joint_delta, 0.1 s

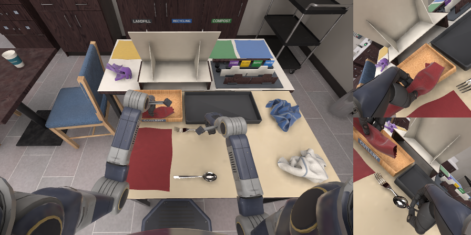R joints 40 3 -46 102 4 -67 -4, 467 -151 63, 0 0 -100, 98 18 0, 0, tips 18 38 107, 19 51 108, 7 45 64, -10 42 57, -22 41 52. L joints -7 20 -7 91 -6 -78 14, 535 118 102, -5 0 -100, -100 -1 5, 3, tips 16 -39 123, 21 -57 125, 4 -55 124, -13 -53 122, -27 -55 110. Torso joints 708. Base. Head 0 56. Camera 105 0 707, 56 0 -83, 0 -100 0

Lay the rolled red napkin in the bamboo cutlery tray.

R499500499501499500501500t501505498i501498499m500500500r500500500l500500500 L501500500501501500499497t500488495i499509497m500503499r500501499l500501500 B500503500
